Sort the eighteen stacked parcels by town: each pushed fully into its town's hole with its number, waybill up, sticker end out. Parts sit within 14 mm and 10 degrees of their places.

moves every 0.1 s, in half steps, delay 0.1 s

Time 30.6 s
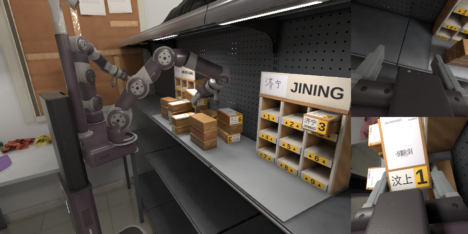C518 R521565516456558569587507550073e484504467 L428551609572556541550500413094e372486527

R387424550550496522500
R393418551551498513500
R397414548550500506500
R400410546549500500500
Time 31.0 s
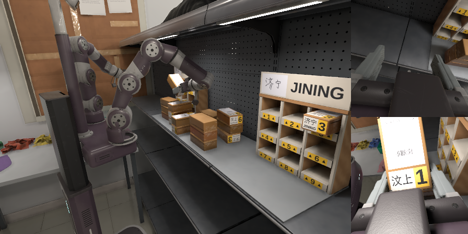C518 R498548527451525583586497552073e471496467 L428551609572556541550500413094e372486527

R400408544546498494500
R399410540545496492500
R399410536543496491500
R400408534543496491500
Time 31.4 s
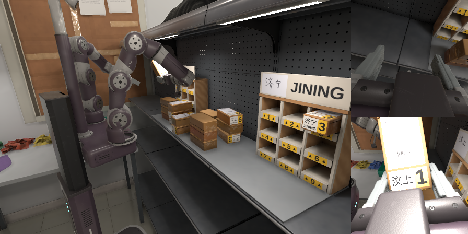C518 R477529537450499587584476548073e454490467 L428551609572556541550500413094e372486527

R400406532545496490500
R402404529547498490500
R407402526550502493500
R413400527552506497500
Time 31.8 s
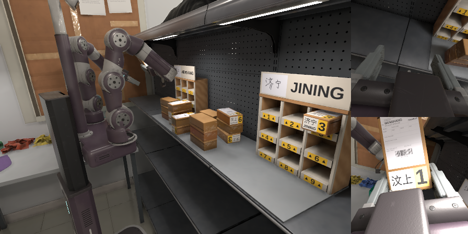C518 R456509544448474581581455537073e439487463 L428551609572556541550500413094e372486527

R420396530557514500500
R431402532557522502500
R444418542553532501500
R457440554547544500500
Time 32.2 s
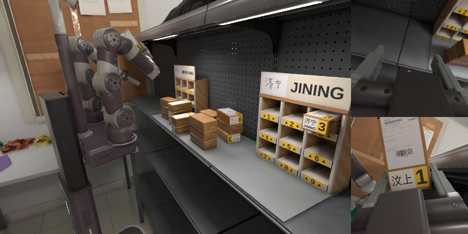C518 R440488552460441571585447503073e434487460 L428551609572556541550500413094e372486527

R473482566530554499500
R485522576516562499500e509502561
R495564576498564500500e501508575
R504596572484564503500e488516583
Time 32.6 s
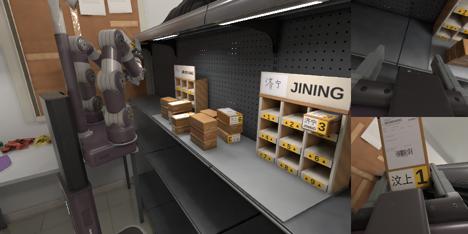C518 R436490567491431572576449460073e435488472 L428551610572556541550500413094e372485527

R521608561476566504500e480520581
R537602550472568505500e474522573
R559588534471568509500e476520559
R576568519472566515500e479516542
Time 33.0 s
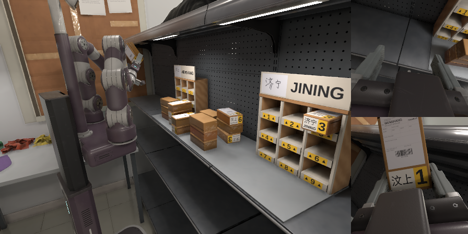C518 R444511579532445578553442438073e431492487 L428551610572556541550500413094e372485527

R590552503475564523500e486510527
R596542491479562530500e491506518
R596540481482556538500e496502511
R589542476484552545500e499500508
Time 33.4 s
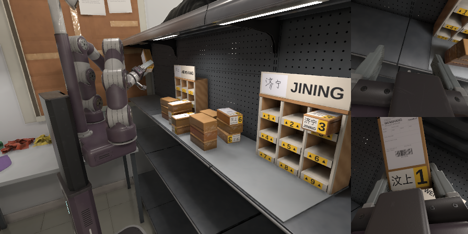C518 R464521578572468561535440428073e429494492 L428551610572556541550500413094e372485527

R578546472487548551500e503500506
R566552472489542555500e505500507
R552558475492538558500e508502509
R535562480495534562500e508504513
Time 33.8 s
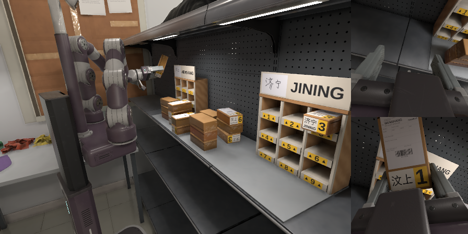C518 R479532573593507535533447422073e430494494 L428551610572556541550500413094e372485527

R516566489499530565500e509504515
R500566498503524566500e511504516
R484564511506520568500e513506518
R472558525510516569500
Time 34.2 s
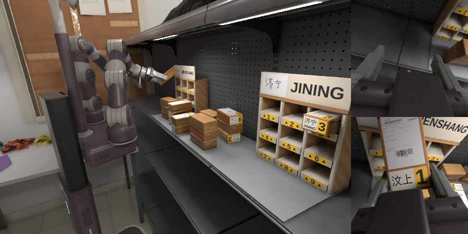C518 R480547573583552518540466415073e433495498 L428551610572556541550500413094e372485527

R466546538516510566500
R467534544518508560500
R483518542516506544500
R502506532513506526500
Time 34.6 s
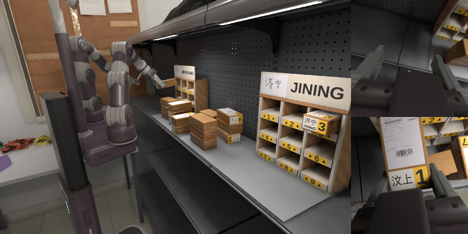C518 R473555583556581521542494410073e437498503 L428551610572556541550500413094e372485527

R507500515508504511500
R505498503505500503500
hold
R499498494
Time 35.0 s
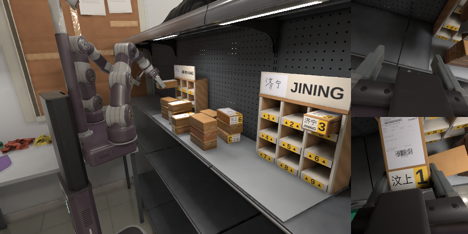C518 R475555586551583523541500409073e438499504 L428551610572556541550500413094e372485527

R499498496
R508496501
R517496505502498500500
R526498510
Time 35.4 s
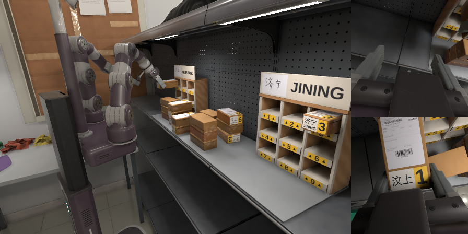C518 R476555586551583524542500409073e439499505 L428551610572556541550500413094e372485527

R533498513
R539498516
R548498518
R552496521
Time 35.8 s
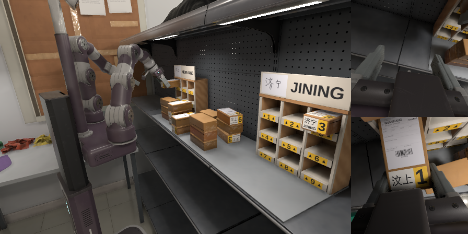C518 R485555590551583524542500409073e443502509 L428551610572556541550500413094e372485527

R554496521
R548500518
R539502514
R528502509
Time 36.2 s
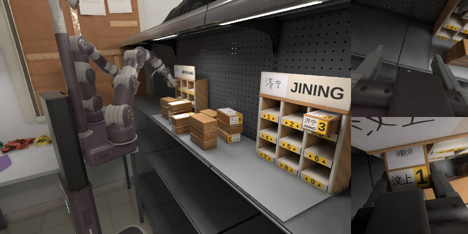C518 R495556595551583524542500409073e448508514 L428551610572556541550500413094e372485527

R515500505
R506498501
hold
hold
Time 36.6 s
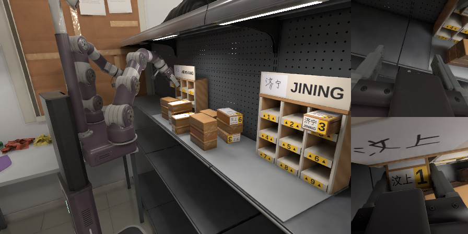C518 R497556596551582524542500409073e449510516 L428551610572556541550500413094e372485527

hold
hold
R501498494
R503498493
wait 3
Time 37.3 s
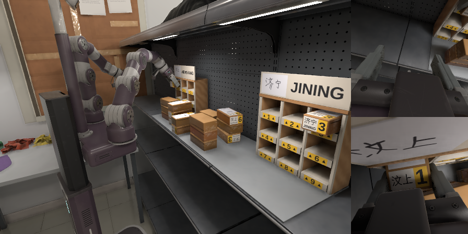C518 R498556596551582524542500409073e449510516 L428551610572556541550500413094e372485527

R499498496500500500518
hold
hold
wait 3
R480498487
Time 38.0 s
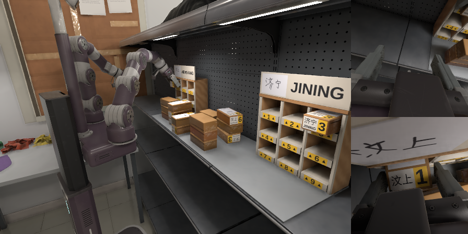C518 R498556596551582524542500409091e449510516 L428551610572556541550500413094e372485527

R457498477
R440496468500498498500
R439488466501496496500
R473456470513498483500
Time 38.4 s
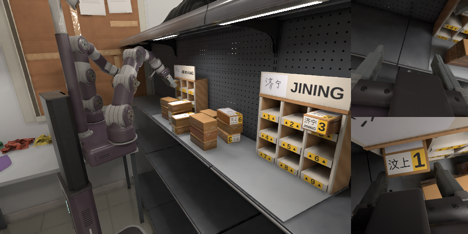C518 R488556591552582525543500410091e443502508 L428551610572556541550500413094e372485527

R514418475529498471500
R545390478542498462500
R557376478550496459500
R554376474552488459500
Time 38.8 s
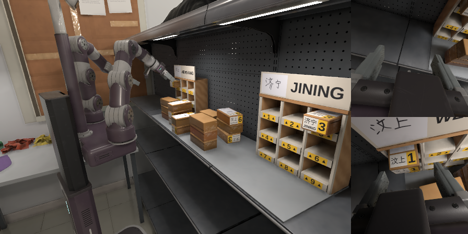C518 R492537587568560543546511412091e440493492 L428551610572556541549500413094e372485527

R543388468548478463500
R525430459534468476500
R509476446518462487500
R498534427499464504500
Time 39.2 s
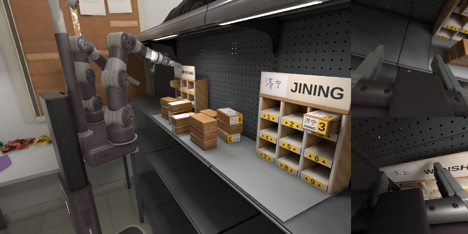C518 R500519580566527570565524428091e439488473 L428551610572556541549500413094e372485527

R490572419483472519500
R493566434483484517500
R499540460488494512500
R501530471489500508500
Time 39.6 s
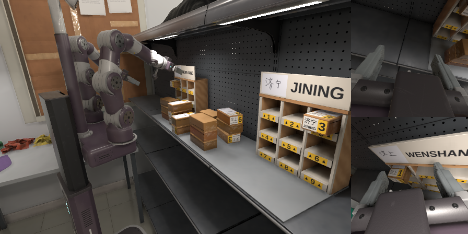C518 R499530565550539577575525439091e436487463 L428551609572556541550500413094e372485527

R501528473489500508500
R501528471491500508500
R501528469492500510500
R502528467490500510500
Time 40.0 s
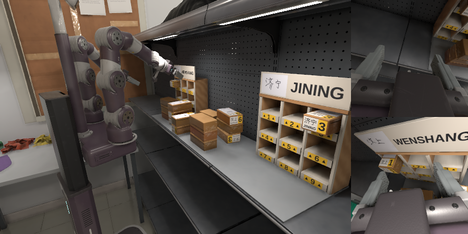C518 R499536559547547575574526437091e435485462 L428551610572556541550500413094e372485527

R503542447480504514500e492498489 Le500500500
R504562418473510519500
R510584381464518525500
R515578363461524523500
